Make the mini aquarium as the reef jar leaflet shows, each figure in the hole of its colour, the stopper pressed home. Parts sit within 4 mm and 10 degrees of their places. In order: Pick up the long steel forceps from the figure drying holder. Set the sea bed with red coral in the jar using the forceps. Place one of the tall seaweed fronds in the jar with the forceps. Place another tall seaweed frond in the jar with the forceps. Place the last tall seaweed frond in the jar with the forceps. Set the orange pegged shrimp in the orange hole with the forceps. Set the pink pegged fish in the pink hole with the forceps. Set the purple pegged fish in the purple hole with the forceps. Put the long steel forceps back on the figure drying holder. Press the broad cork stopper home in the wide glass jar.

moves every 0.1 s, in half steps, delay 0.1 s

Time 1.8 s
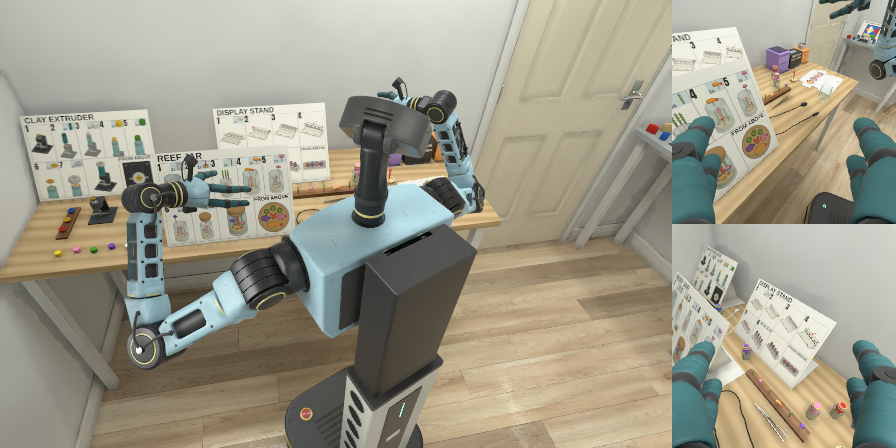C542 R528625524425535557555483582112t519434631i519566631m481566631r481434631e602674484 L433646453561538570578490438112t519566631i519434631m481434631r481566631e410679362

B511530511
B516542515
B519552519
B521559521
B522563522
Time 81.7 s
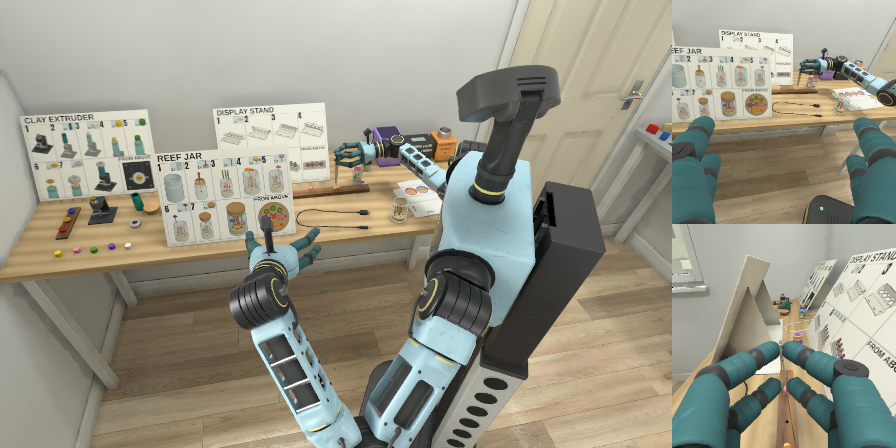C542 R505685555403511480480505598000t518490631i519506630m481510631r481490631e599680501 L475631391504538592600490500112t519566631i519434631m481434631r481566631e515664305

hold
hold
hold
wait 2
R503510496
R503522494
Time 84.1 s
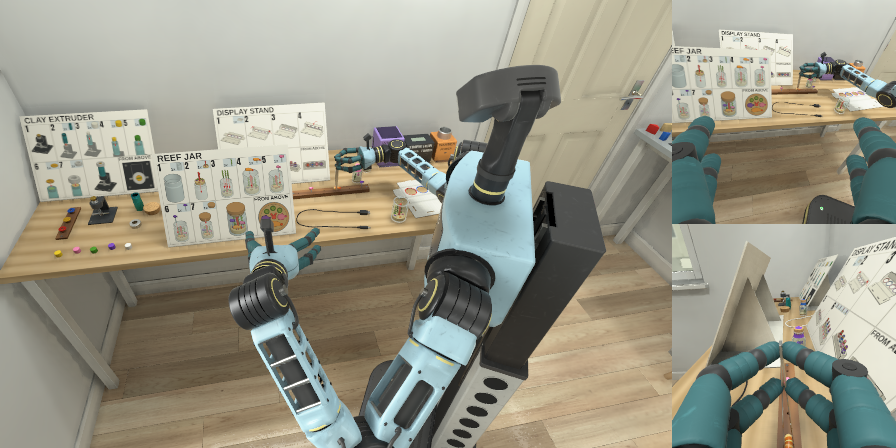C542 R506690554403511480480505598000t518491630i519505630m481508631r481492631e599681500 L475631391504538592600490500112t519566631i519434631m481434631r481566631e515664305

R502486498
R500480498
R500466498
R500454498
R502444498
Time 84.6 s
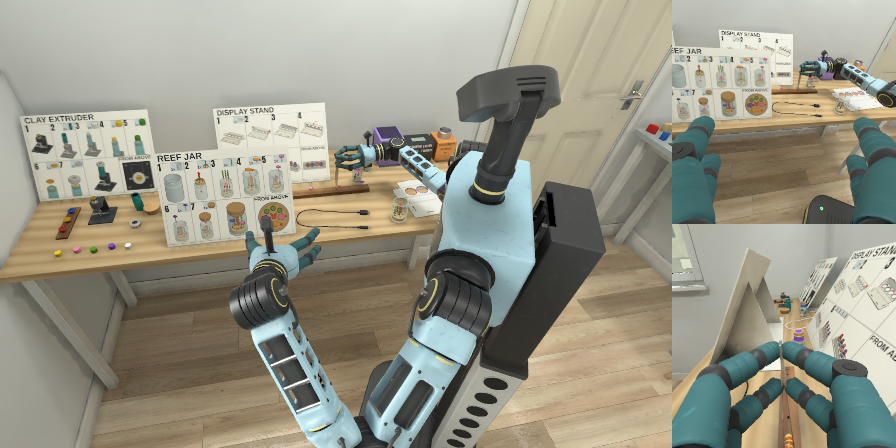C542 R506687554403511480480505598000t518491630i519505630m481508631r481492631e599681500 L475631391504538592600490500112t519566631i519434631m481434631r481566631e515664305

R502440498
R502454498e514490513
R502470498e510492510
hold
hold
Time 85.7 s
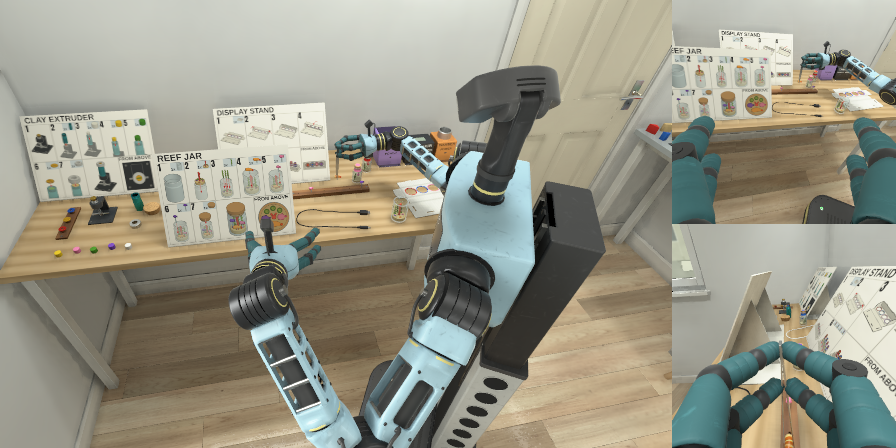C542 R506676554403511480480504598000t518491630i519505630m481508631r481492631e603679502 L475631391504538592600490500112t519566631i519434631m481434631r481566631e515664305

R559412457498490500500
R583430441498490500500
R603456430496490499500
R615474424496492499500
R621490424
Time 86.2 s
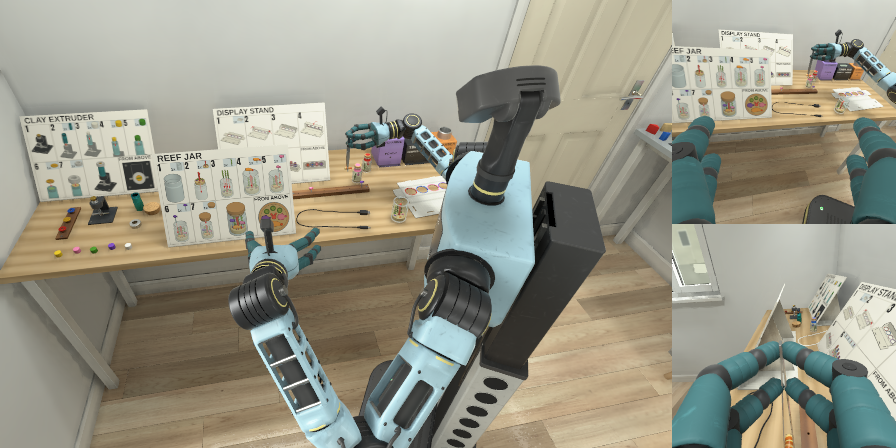C542 R517662546404512475476506597000t518491630i519505630m481508631r481492631e612677500 L475631391504538592600490500112t519566631i519434631m481434631r481566631e515664305

R623500422498494500500
R625506422498494500500
R625510422498494500500
R625512422498494500500e558496401
R623518422496492499500e552492402
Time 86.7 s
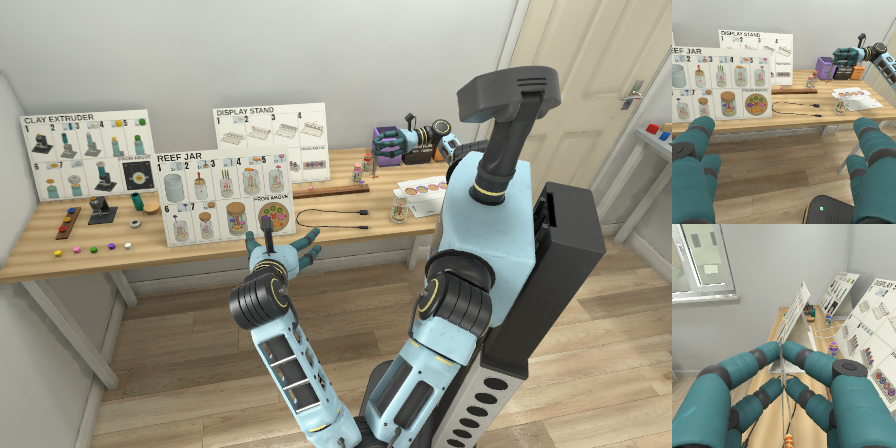C542 R539661532405512473474508596000t518491630i519505630m481508631r481492631e624680483 L475631391504538592600490500112t519566631i519434631m481434631r481566631e515664305

R614528426496490497500
R600538436494488497500
R570540453
R542536472496492499500
R519526485498494500500
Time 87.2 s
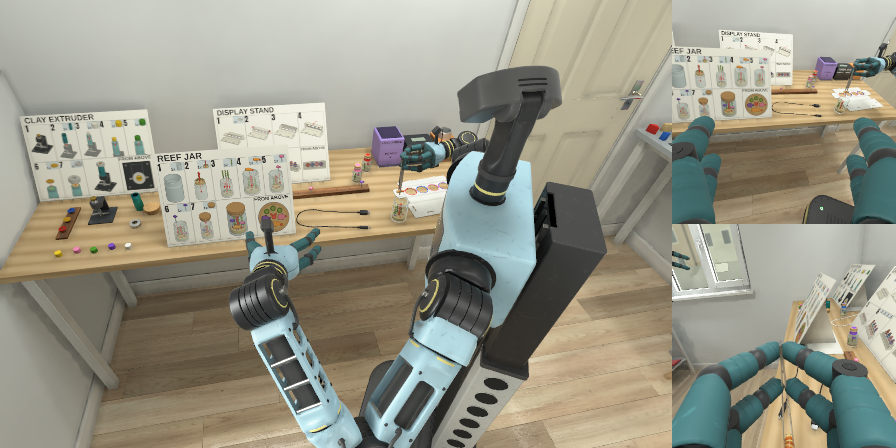C542 R559666519406513468470510595000t518491630i519505630m481508631r481492631e632679466 L475631390504538592600490500112t519566631i519434631m481434631r481566631e515664305

hold
Ri500488494m500489495r500512494
R502502498
hold
hold
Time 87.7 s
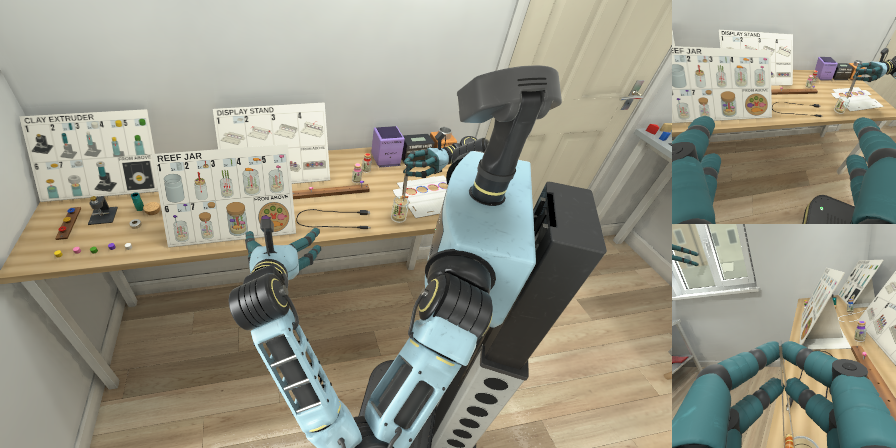C542 R562670517407513466467511594000t518491630i519505630m481508631r481492631e632679464 L475631391504538592600490500112t519566631i519434631m481434631r481566631e515664305

R500520500
R498542500
R498562500
R500572500
R500568498
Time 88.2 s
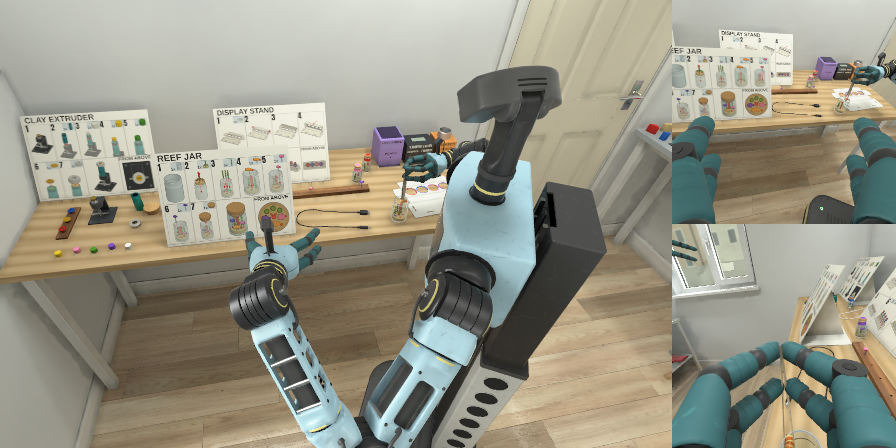C542 R561676518407512466467511594000t518491630i519505630m481508631r481492630e631680463 L475631391504538592600490500112t519566631i519434631m481434631r481566631e515664305

R502560498
R503548496
R502536498
R500524498
R500516500
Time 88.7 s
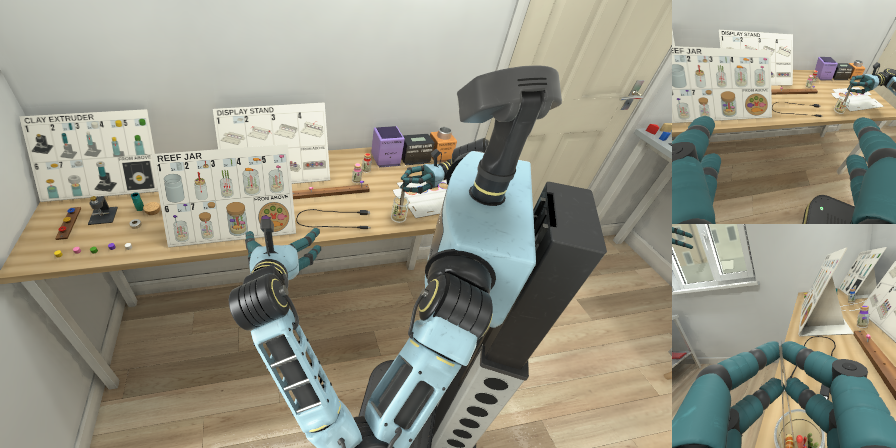C542 R562685517407512466467511594000t518491630i519505630m481508631r481492630e629681462 L475631391504538592600490500112t519566631i519434631m481434631r481566631e515664305

hold
R502504500
hold
hold
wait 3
R500502498
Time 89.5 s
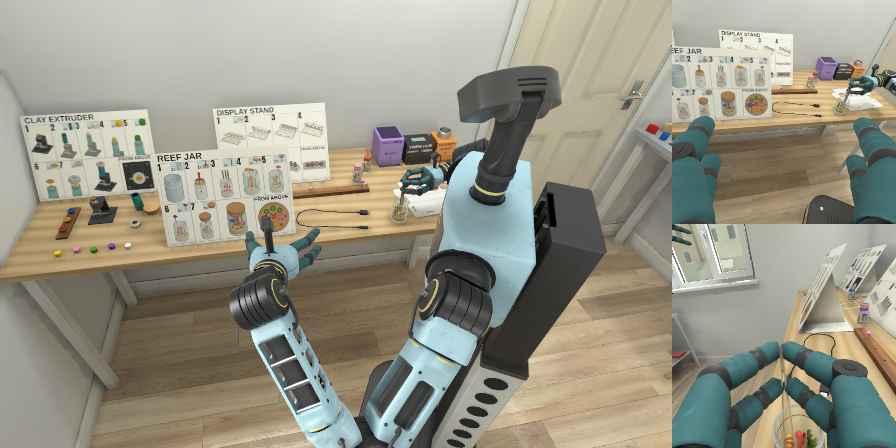C542 R561688517407513466467511594000t518491630i519505630m481508631r481492630e629682462 L475631391504538592600490500112t519566631i519434631m481434631r481566631e515664305

R500504498
R500506498
R502506500
R502506500
R502508500
R500508500
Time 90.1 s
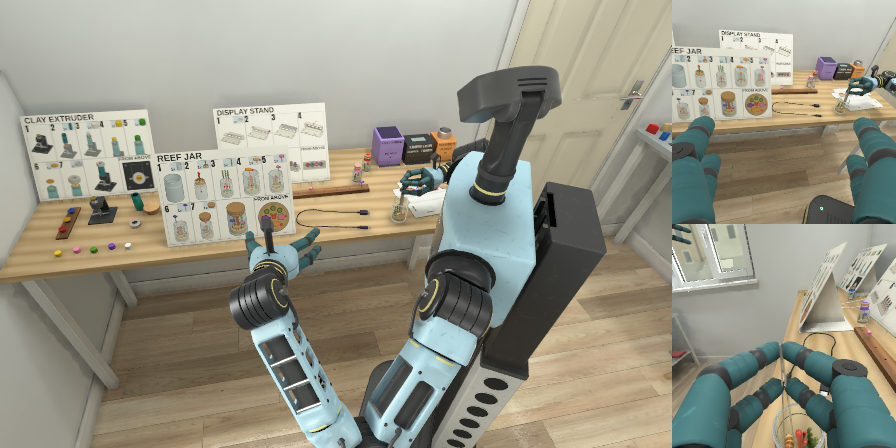C542 R561688517407513466467511594000t518491630i519505630m481508631r481492630e629682461 L475631390504538592600490500112t519566631i519434631m481434631r481566631e515664305

R500510500
R500510500
hold
hold
hold
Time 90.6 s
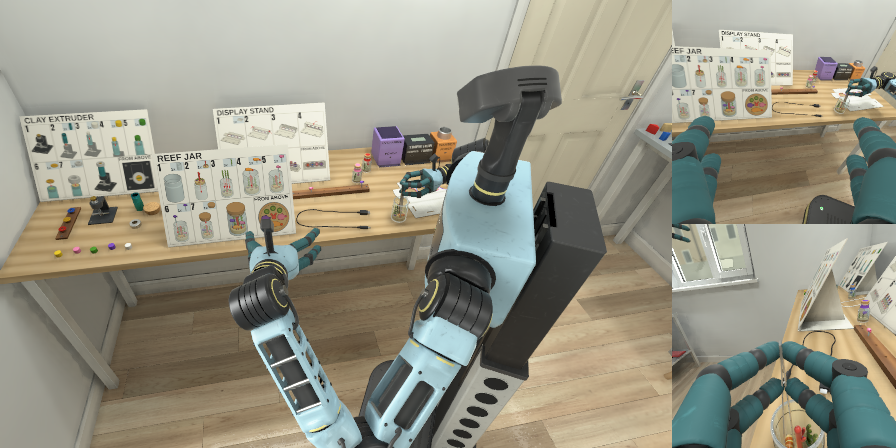C542 R561690517407513466467511594000t518491630i519505630m481508631r481492630e628682462 L475631391504538592600490500112t519566631i519434631m481434631r481566631e515664305

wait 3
R500502500
hold
hold
R502500500
hold
hold
Rt500504498i500491495m500493497r500508496
Rt500503499i500493496m500496498r500506497
Rt500502500i500495498m500497499r500505498
Rt500501500i500497499m500498500r500504499
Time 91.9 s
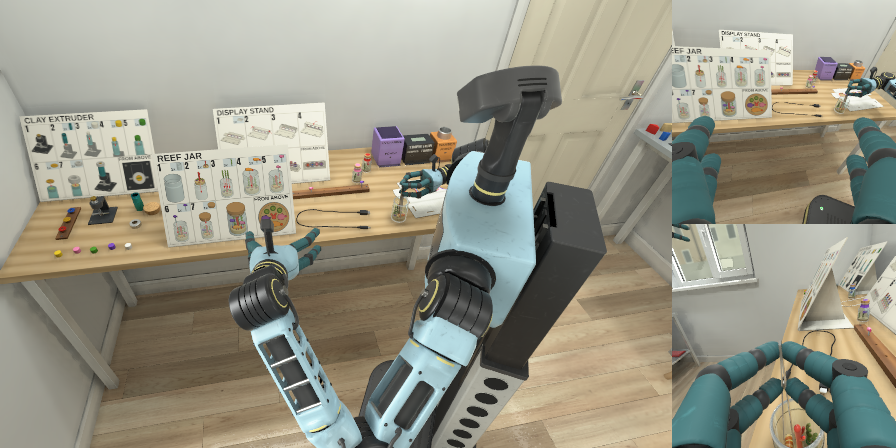C542 R561691517407513466467511594000t518491630i519505630m481508631r481492630e628682462 L475631390504538592600490500112t519566631i519434631m481434631r481566631e515664305

Ri500498499r500503499
Ri500498499m500498499
Ri500499499r500502499
Rt500501499m500499499
Rm500501500r500501500
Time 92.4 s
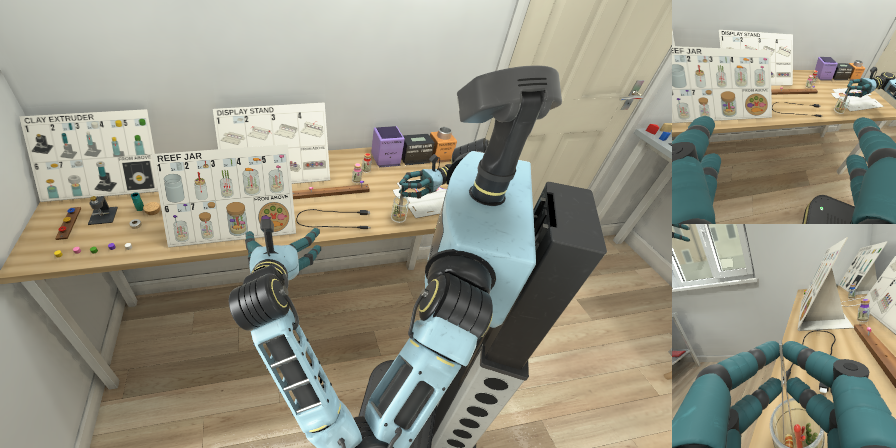C542 R561691517407513466467511594000t518490631i519506630m481509631r481491631e628682462 L475631390504538592600490500112t519566631i519434631m481434631r481566631e515664305

Ri500499500
hold
Rt500500501r500501500
hold
Ri500498499m500499500
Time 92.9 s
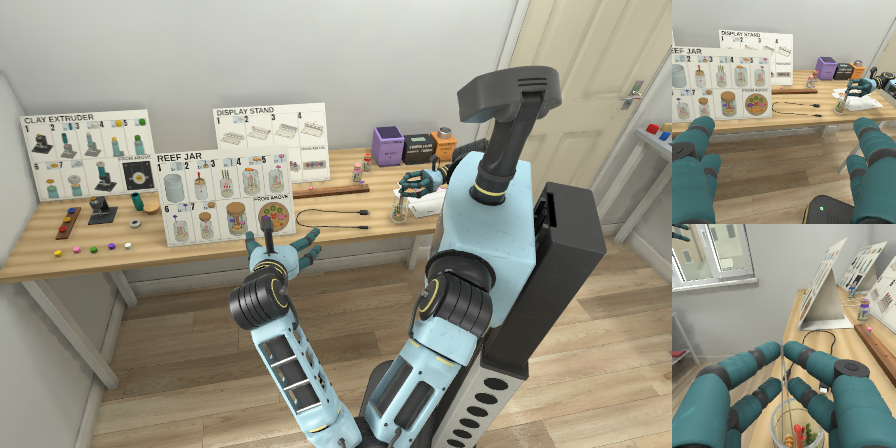C542 R561691517407513466467511594001t518490631i519507631m481511631r481490631e628682462 L475631390504538592600490500112t519566631i519434631m481434631r481566631e515664305

hold
hold
hold
hold
R500482502
R500460502
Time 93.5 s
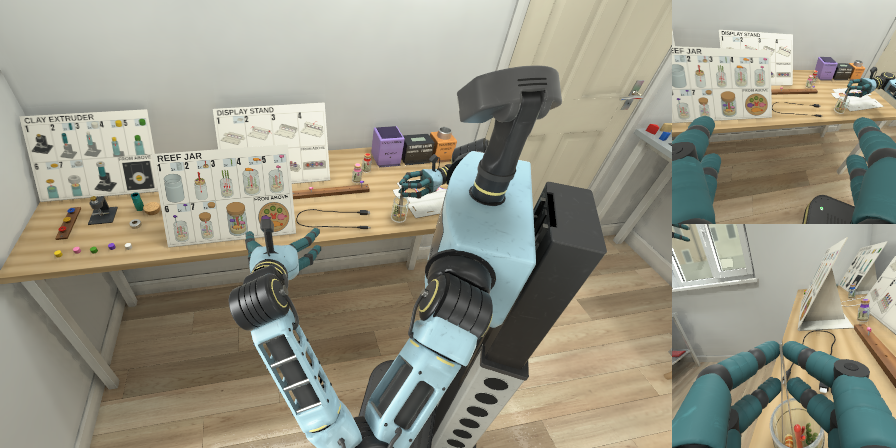C542 R561691517407513466467511594000t518490632i519506630m481510631r481490632e628682462 L475631390504538592600490500112t519566631i519434631m481434631r481566631e515664305

R500424502
R497398504
R481392515502502502500
R458402528503504507500
R424426544504504509500
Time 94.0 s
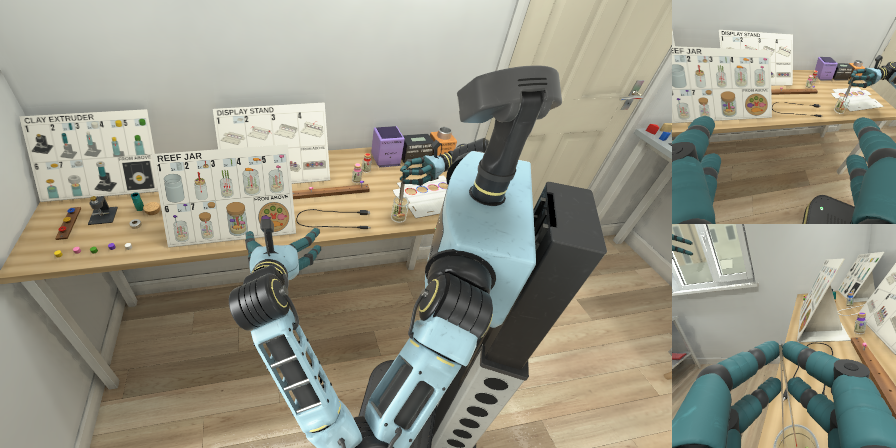C542 R560676519407513466468511594000t518490632i519506630m481510632r481490632e630680464 L475631390504538592600490500112t519566631i519434631m481434631r481566631e515664305

R395450557504506509500
R374472561
R364484561501506504500
R358492558
R357498556
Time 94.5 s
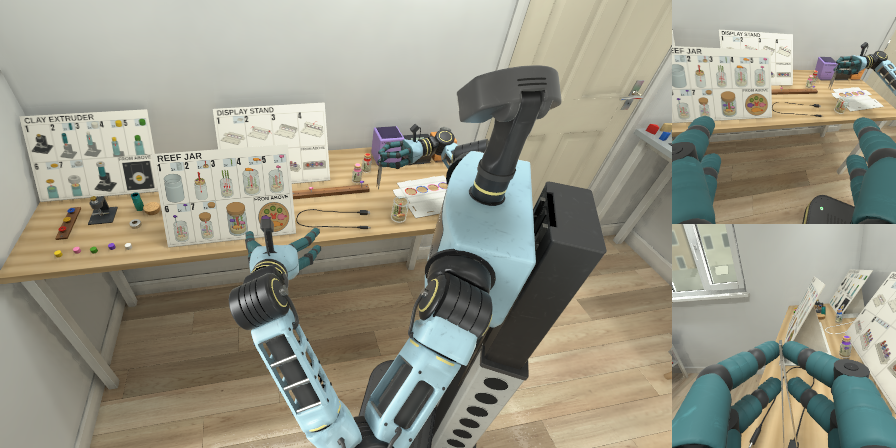C542 R539668529406510468469508595000t518490632i519506630m481510632r481490632e623682478 L475631391504538592600490500112t519566631i519434631m481434631r481566631e515664305

R355500555502506500500
R353504555
R353506553
R353508553500506498500
R356514551502508500500
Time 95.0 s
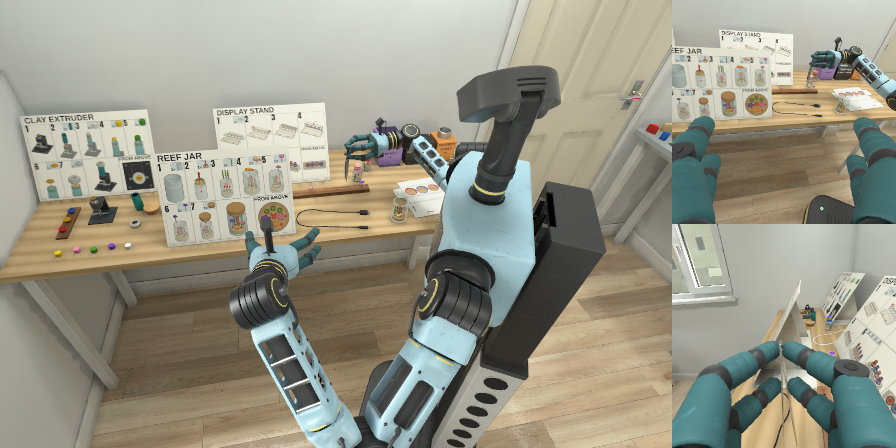C542 R511668540405509470470508595000t518490632i519506630m481510632r481490632e608682494 L475631391504538592600490500112t519566631i519434631m481434631r481566631e515664305

R358522550502510500500
R372542542504514503500
R392562532506518503500
R425574518506516503500
R456574508
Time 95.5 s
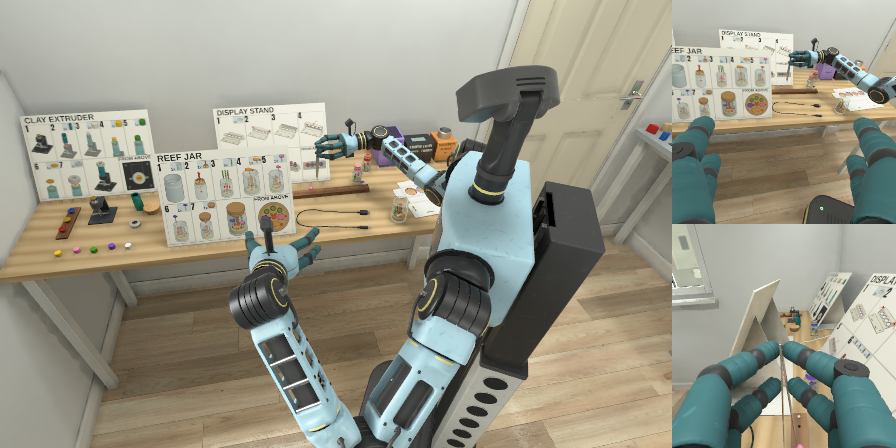C542 R487675549403508475476506597000t518490632i519506630m481510632r481490632e589679503 L475631391504538592600490500112t519566631i519434631m481434631r481566631e515664305

R480554500
R492532498
hold
hold
R500500498500502500500
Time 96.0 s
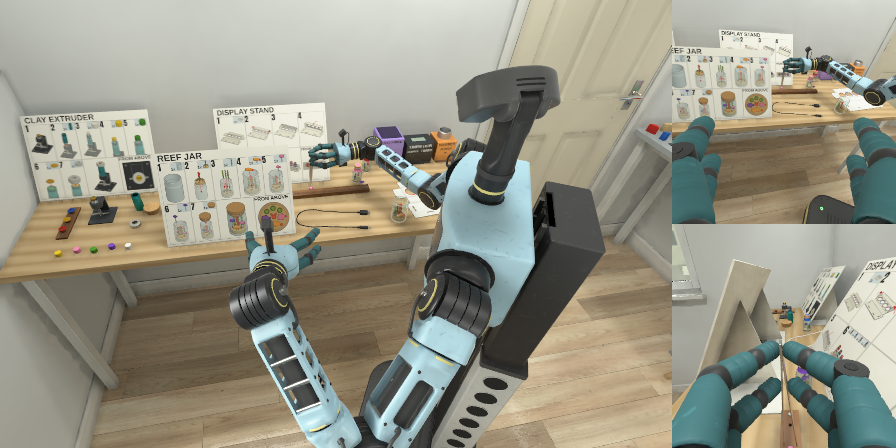C542 R483683549402507479479505598000t518490632i519506630m481510632r481490632e584681501 L475631391504538592600490500112t519566631i519434631m481434631r481566631e515664305

hold
hold
hold
R502508500
R500516502498500498500
R500526502
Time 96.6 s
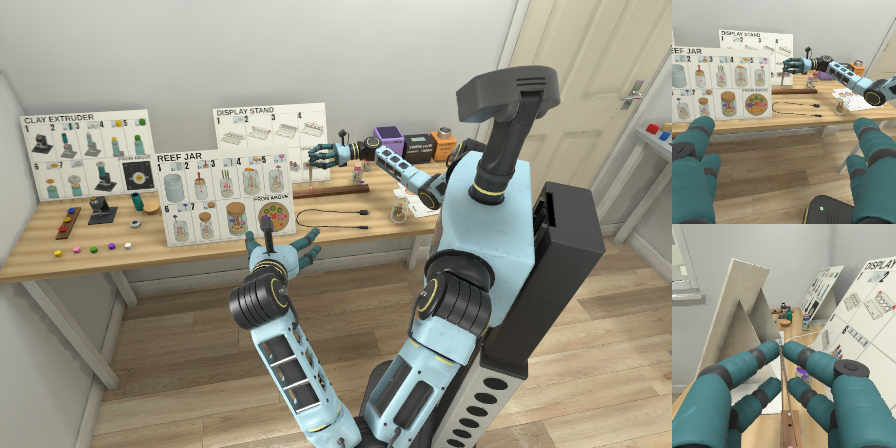C542 R482684549402507480480505598000t518490632i519506630m481510632r481490632e584681501 L475631391504538592600490500112t519566631i519434631m481434631r481566631e515664305

R498530500
R500528498
R500522498
R500514498
hold
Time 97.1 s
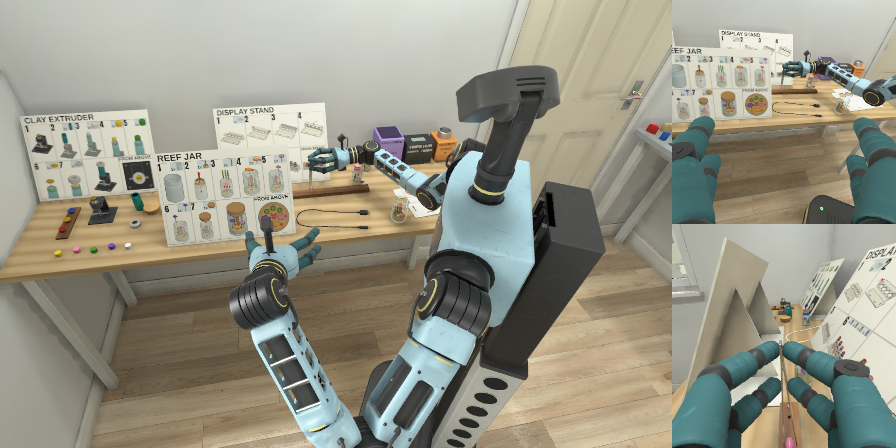C542 R482689550402508480480506598000t518490632i519506630m481510632r481490632e583681500 L475631391504538592600490500112t519566631i519434631m481434631r481566631e515664305

hold
R502500498
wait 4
R502498498
hold
hold
Rt500504498i500497499m500494498r500506498
Rt500507497i500493497m500489496r500510496
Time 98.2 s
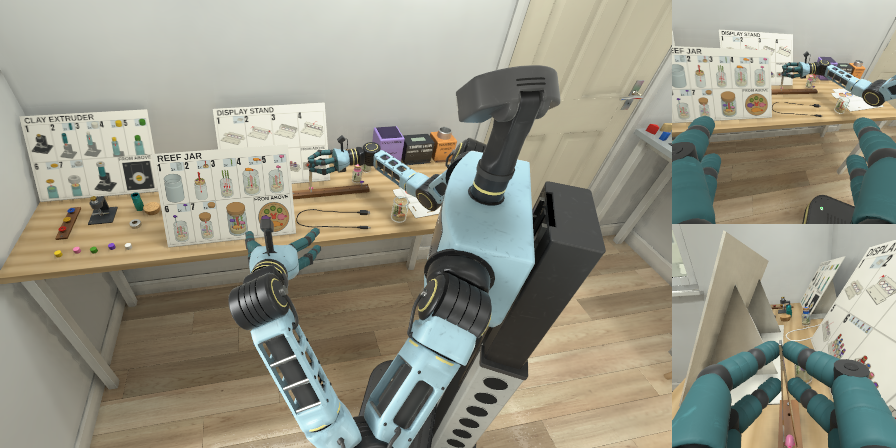C542 R482690549402508480480506598000t518490632i519506630m481510632r481490632e582681500 L475631391504538592600490500112t519566631i519434631m481434631r481566631e515664305

R502498498t500510495i500488494m500486493r500514493
Rt500508497m500487494r500513494
hold
hold
R502494498
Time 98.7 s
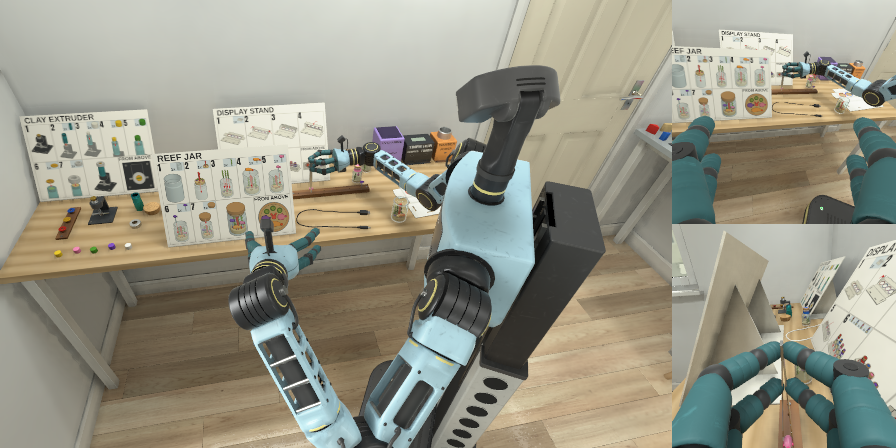C542 R482690549402508480480506598000t518492631i519506630m481508631r481492631e583681500 L475631391504538592600490500112t519566631i519434631m481434631r481566631e515664305

R502492498
R502486498
R502480498e507496507
R502472498e509494508
R502466498e510494510
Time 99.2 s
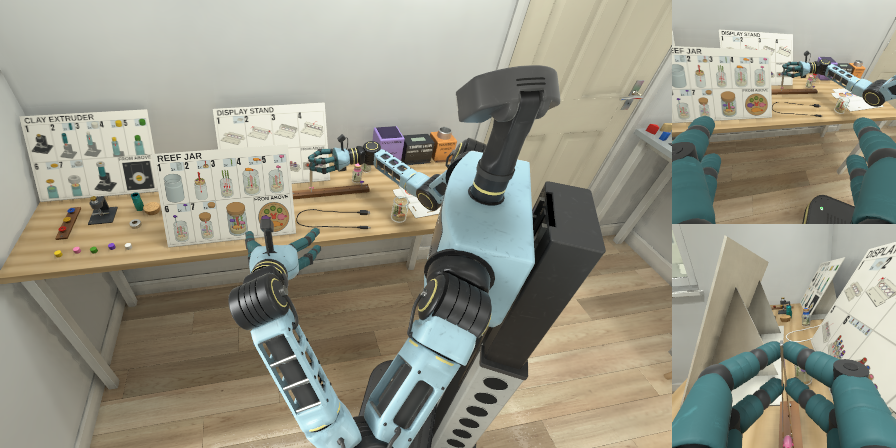C542 R482688549402508480480506598000t518492631i519506630m481508631r481492631e583681500 L475631391504538592600490500112t519566631i519434631m481434631r481566631e515664305

R502460498
R502458498
R500466498
hold
hold
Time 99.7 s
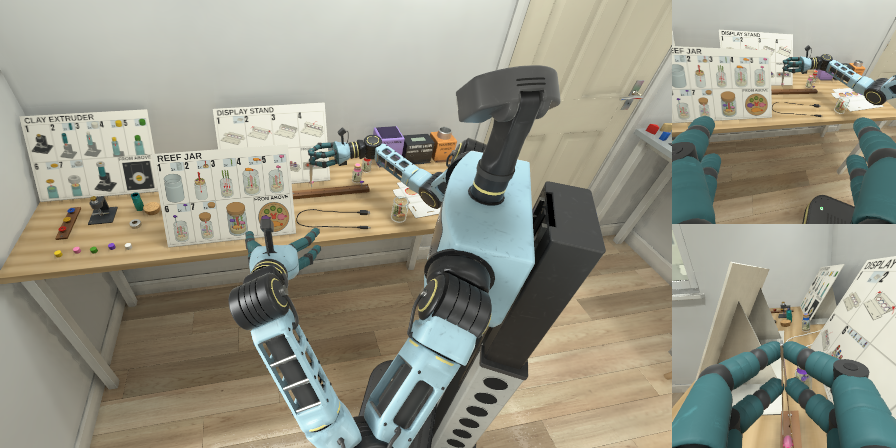C542 R482682549402509480480506598000t518492631i519506630m481508631r481492631e585680502 L475631391504538592600490500112t519566631i519434631m481434631r481566631e515664305

R502496498500500502500
hold
hold
R505478497
R511454494500498500500
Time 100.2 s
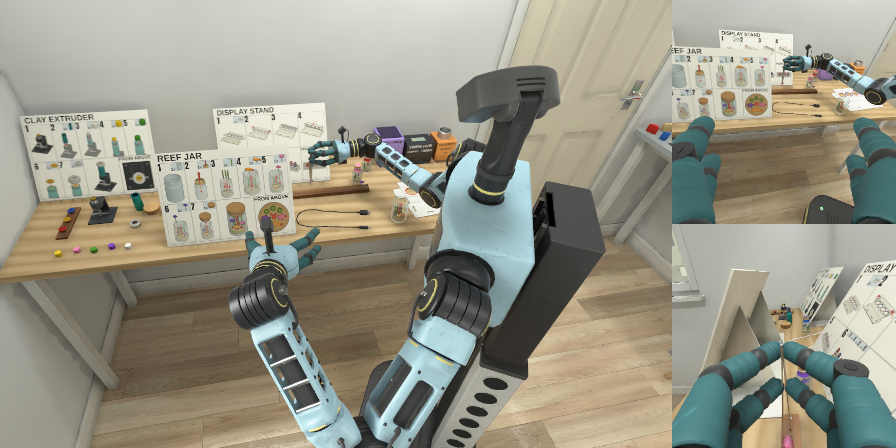C542 R482681549402508480480506598000t518492631i519506630m481508631r481492631e585680502 L475631391504538592600490500112t519566631i519434631m481434631r481566631e515664305

R527420487498496502500
R545400478498494502500
R570400467495492503500
R592414459
R611438452495494503500
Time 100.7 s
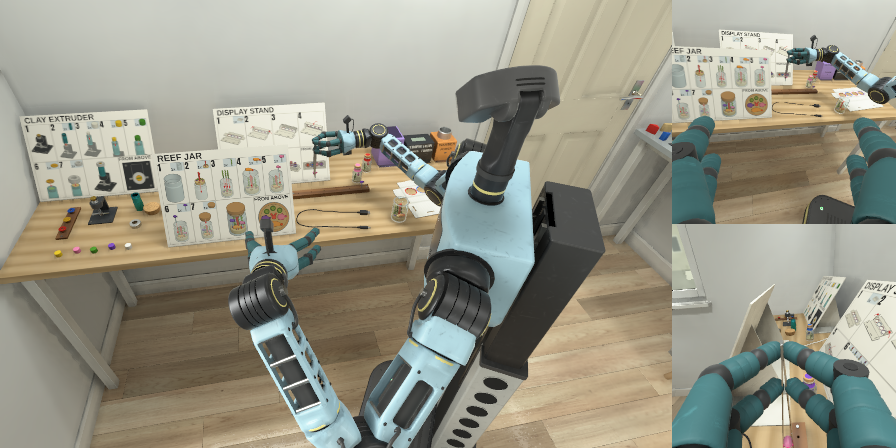C542 R487668547403507478478507597000t518492631i519506630m481508631r481492631e591679503 L475631391504538592600490500112t519566631i519434631m481434631r481566631e515664305

R626460449
R635478447
R639488447498498502500
R639498447
R638504449498500502500
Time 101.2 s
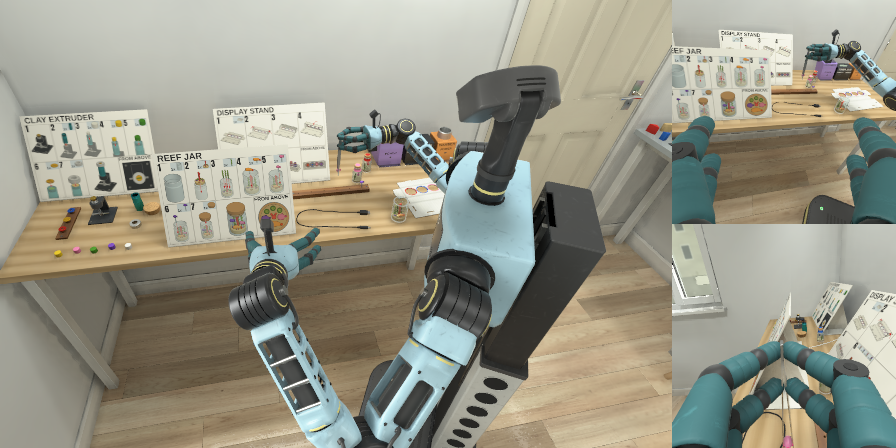C542 R507660539403506476477509597000t518492631i519506630m481508631r481492631e608682494 L475631391504538592600490500112t519566631i519434631m481434631r481566631e515664305

R640508450498500502500
R640510450498500502500
R640512450498500502500
R640514450498502502500i500488494
R640516450
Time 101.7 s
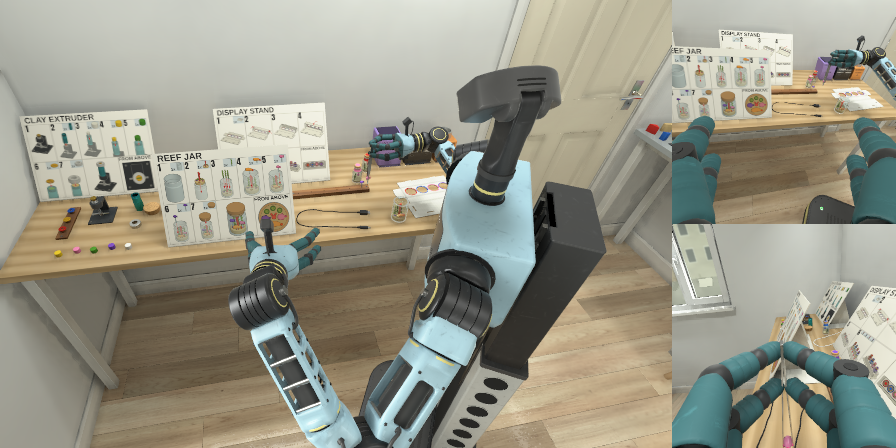C542 R536661529403505478478510597000t518492631i519506630m481508631r481492631e621684477 L475631391504538592600490500112t519566631i519434631m481434631r481566631e515664305

R640520452498504502500e545482403
R632528459500506502500
R619536466500508500500
R586536478
R553532488500504500500
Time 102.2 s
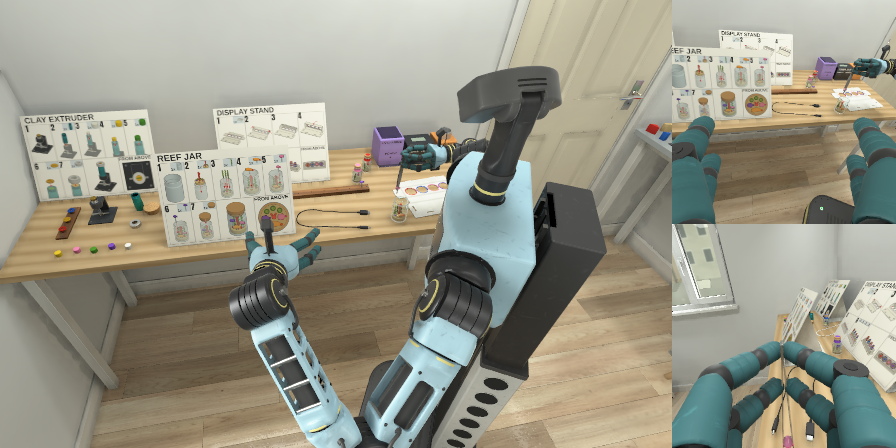C542 R561665521402504482482511598000t518492631i519505630m481508631r481492631e629682458 L475631390504538592600490500112t519566631i519434631m481434631r481566631e515664305

R525522495
hold
hold
hold
hold
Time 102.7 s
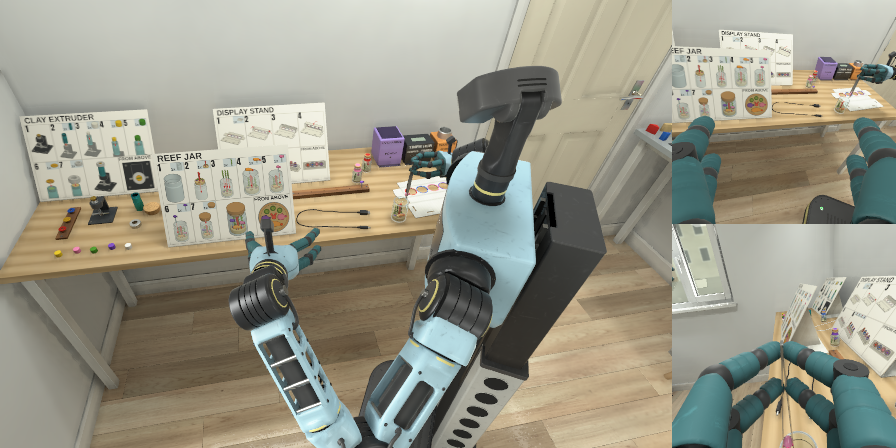C542 R567669519401504483484511598000t518492631i519505630m481508631r481492631e630681454 L475631391504538592600490500112t519566631i519434631m481434631r481566631e515664305

hold
hold
R500502500
R500502502
hold
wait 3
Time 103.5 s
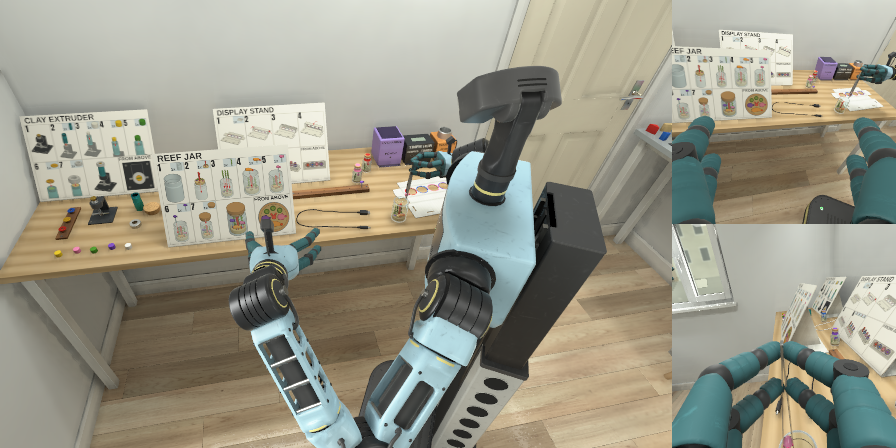C542 R567670519402504483484511598000t518492631i519505630m481508631r481492631e630681454 L475631390504538592600490500112t519566631i519434631m481434631r481566631e515664305

R500520500t500506497i500487493
R500542502
R500564502
R499572504
R503568507
R504556511
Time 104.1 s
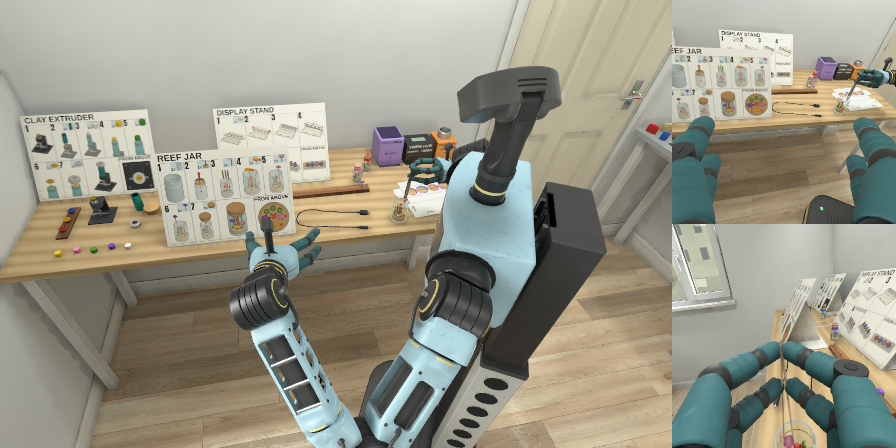C542 R567677520401504483484511598000t518492630i519505629m481508631r481492631e628682453 L475631390504538592600490500112t519566631i519434631m481434631r481566631e515664305

R504544511
R502534509
R501526504
hold
R502510500
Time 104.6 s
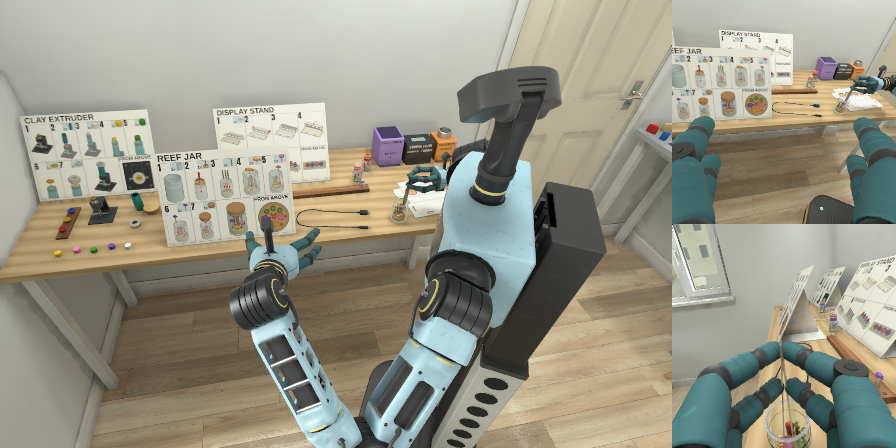C542 R567686521402504483484511598000t518492630i519505629m481508631r481492631e626683454 L475631391504538592600490500112t519566631i519434631m481434631r481566631e515664305

hold
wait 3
R502500498
R502502498
hold
R502504498
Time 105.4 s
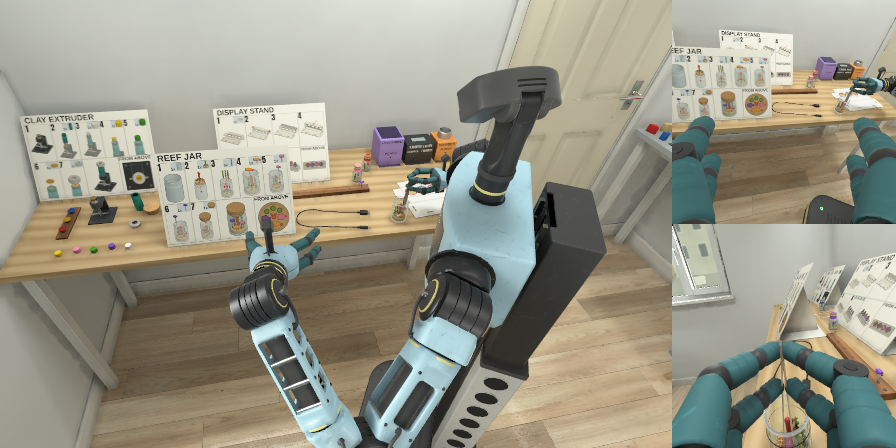C542 R567687521402504483484511598000t518492630i519505629m481508631r481492631e626683454 L475631390504538592600490500112t519566631i519434631m481434631r481566631e515664305

R502506500
R502506500
R502508500
R502508500
R502510500
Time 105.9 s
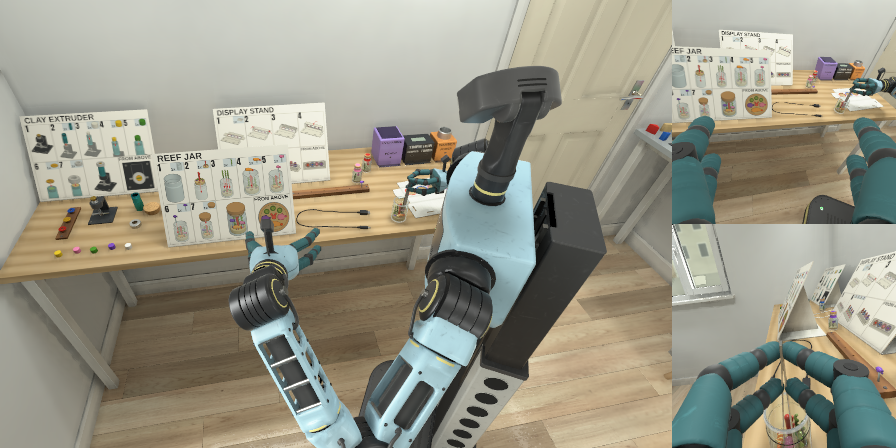C542 R567688521402504483484511598000t518492630i519505629m481508631r481492631e626683454 L475631390504538592600490500112t519566631i519434631m481434631r481566631e515664305

R502510500
hold
hold
hold
hold
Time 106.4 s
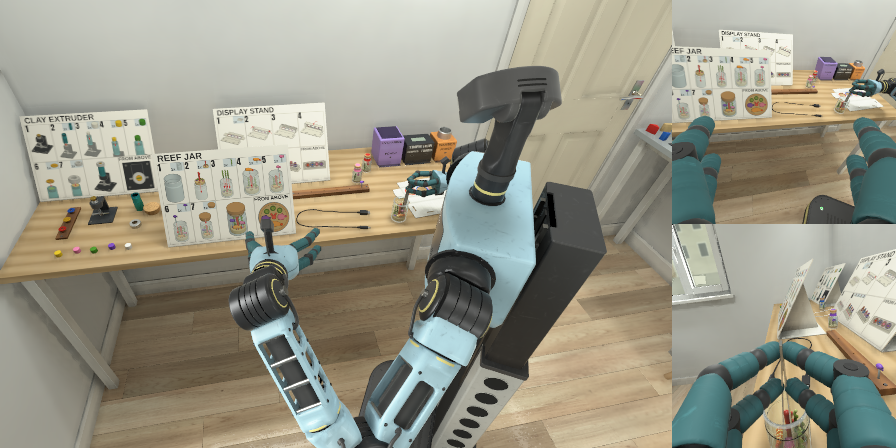C542 R567690521402504483484511598000t518492630i519505629m481508631r481492631e626684455 L475631390504538592600490500112t519566631i519434631m481434631r481566631e515664305

Rt500505499i500490495m500489495r500511495
Rt500504499i500492496m500492496r500508496
Rt500503499i500494497m500494497r500506497
Rt500502499i500496499m500496498r500505498
Ri500497499m500497499r500505498
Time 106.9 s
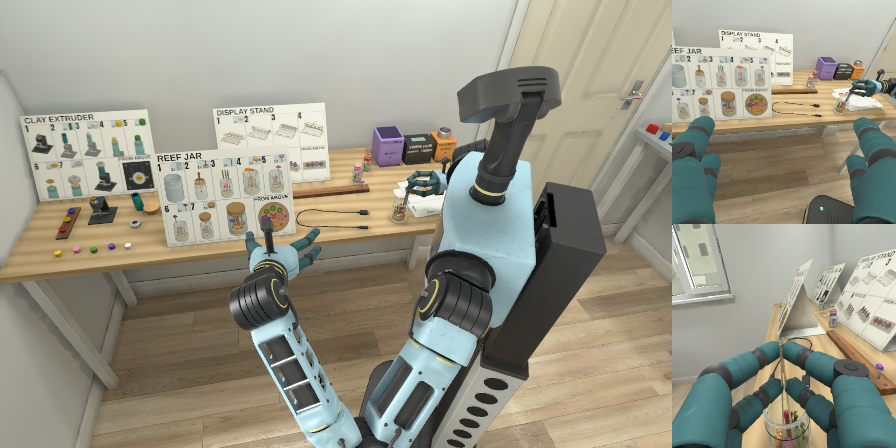C542 R567690521402504483484511598000t518491631i519505630m481508631r481492631e626684455 L475631390504538592600490500112t519566631i519434631m481434631r481566631e515664305

Ri500498499m500497499r500504498
Rt500501500i500498499m500497499r500503499
Rm500497499
Ri500499500m500501500r500501500
hold
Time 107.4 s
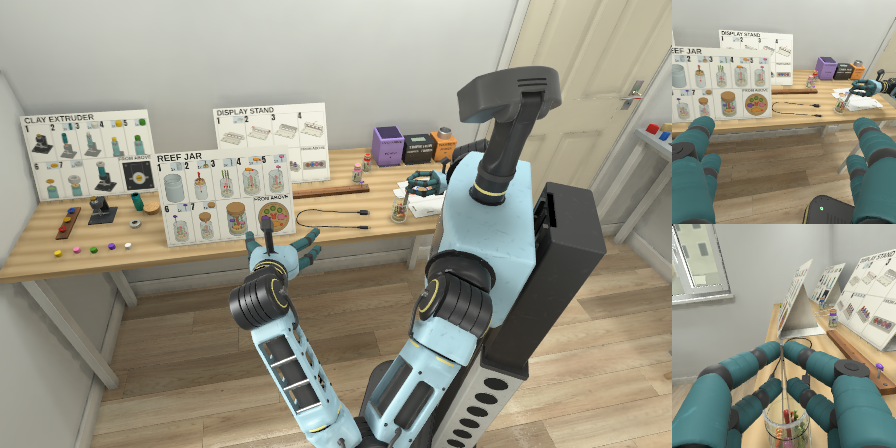C542 R567690521402504483484511598000t518491631i519506630m481509631r481491631e626684455 L475631390504538592600490500112t519566631i519434631m481434631r481566631e515664305

Rr500501500
Rr500501500
Rm500499500
Rr500500499
hold
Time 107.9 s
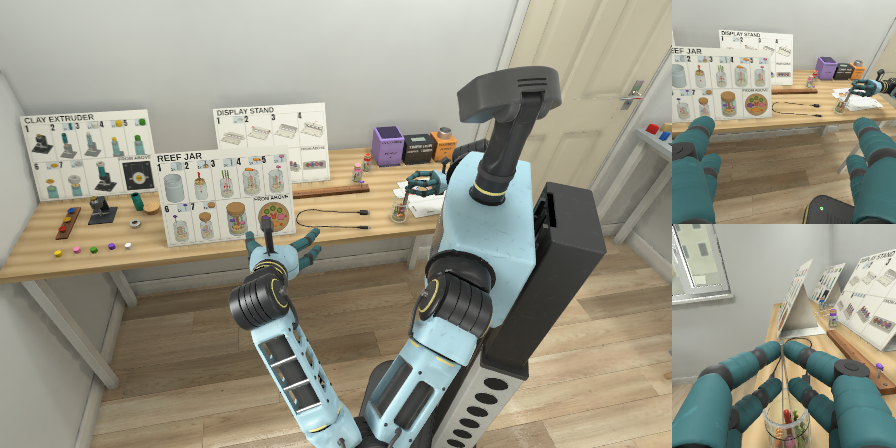C542 R567690521402504483484511598000t518491631i519507631m481511631r481491632e626684455 L475631390504538592600490500112t519566631i519434631m481434631r481566631e515664305

hold
hold
hold
R500484500
R500464502
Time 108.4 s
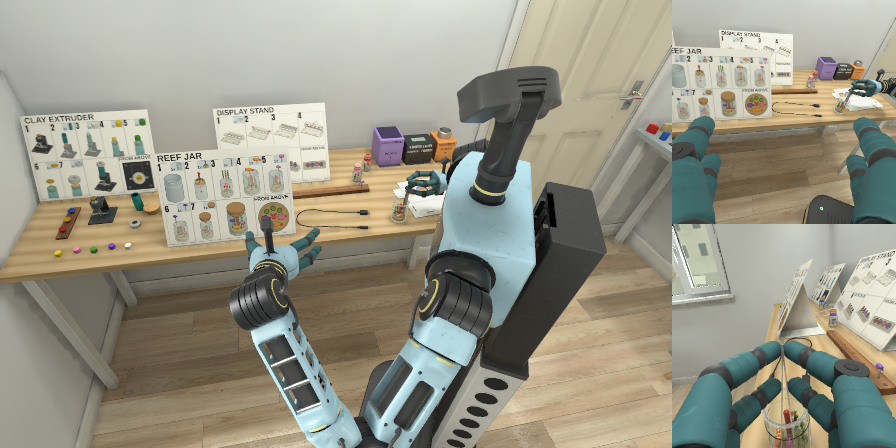C542 R567690521402504483484511598000t518491631i519507631m481511632r481490631e626684455 L475631390504538592600490500112t519566631i519434631m481434631r481566631e515664305

R502428502
R501402504
R495402517502500498500
R483418533505500495500
R461442562507498493500
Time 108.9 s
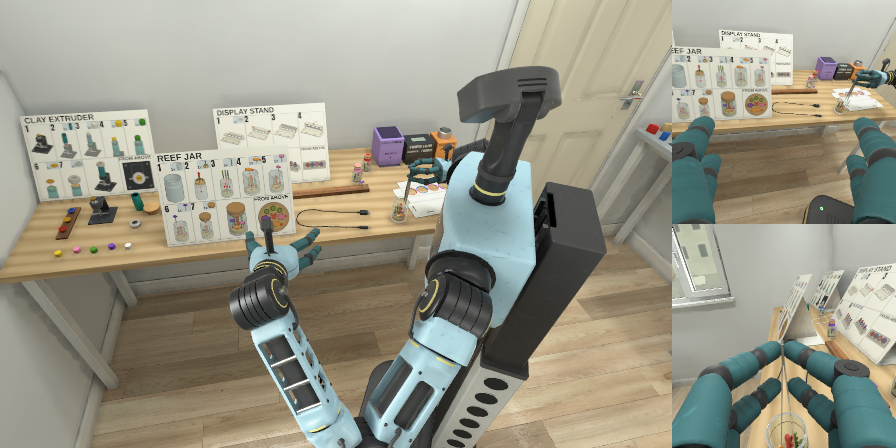C542 R567676523402506483484510598000t518491631i519507631m481511632r481490631e628682456 L475631390504538592600490500112t519566631i519434631m481434631r481566631e515664305

R441460584509496494500
R423470601507496495500
R412476605507496497500
R406478606
R403482601502498498500
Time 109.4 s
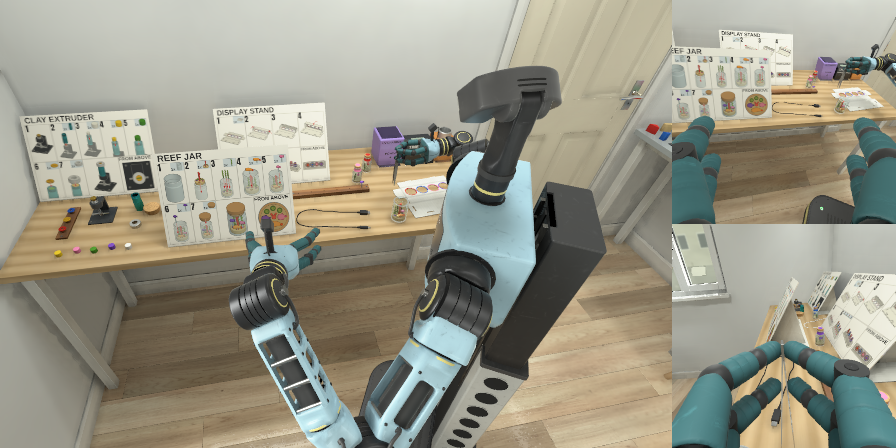C542 R555669539402510480481507598000t518491631i519507631m481511632r481490631e627681475 L475631391504538592600490500112t519566631i519434631m481434631r481566631e515664305

R400492597502500498500
R399508590
R404538573
R416562555
R441574533
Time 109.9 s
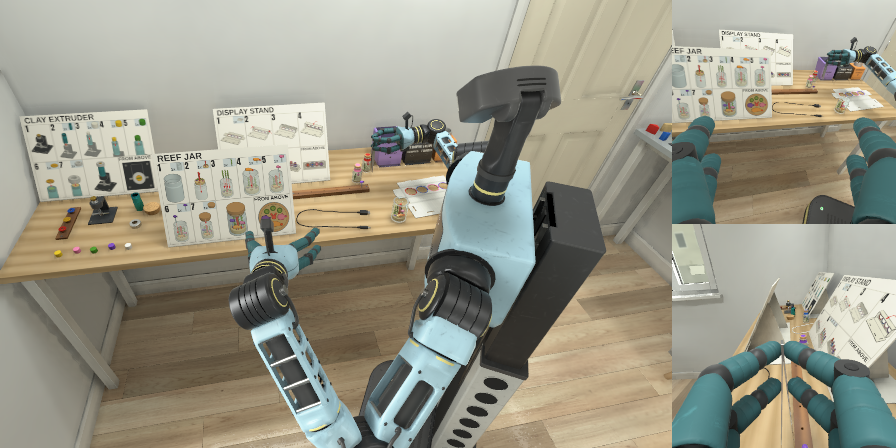C542 R536671556403510479479506598000t518491631i519507631m481511632r481490631e616678496 L475631391504538592600490500112t519566631i519434631m481434631r481566631e515664305

R464568517
R485550505
hold
R498512498
R500504498500500498500
